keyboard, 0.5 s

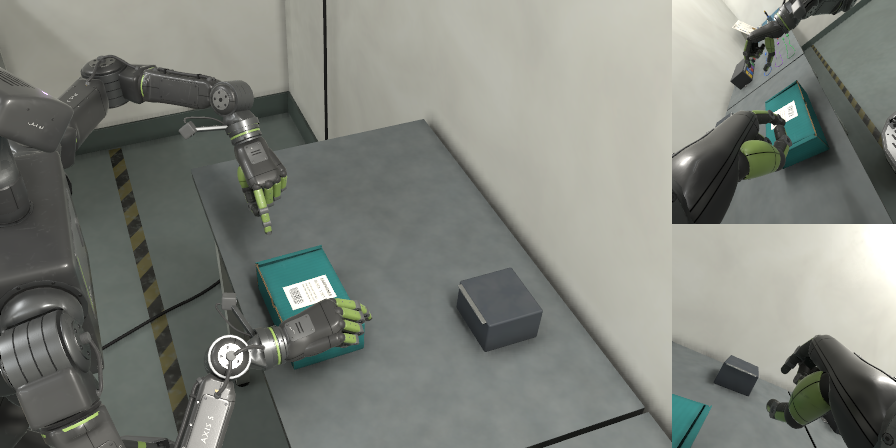R 25 1003 863, 67 64 38, 65 -75 13, 25, tips 15 19 124, 15 74 125, 7 44 75, -10 40 66, -22 39 60. L -150 1023 1169, 6 99 -10, -49 12 86, 0, tips 33 -78 94, 29 -110 121, 5 -40 64, -10 -37 59, -22 -37 54. Base. Camera 1165, 0 67 74, 100 0 0

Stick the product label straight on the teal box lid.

R> a1 f1 w1 x1
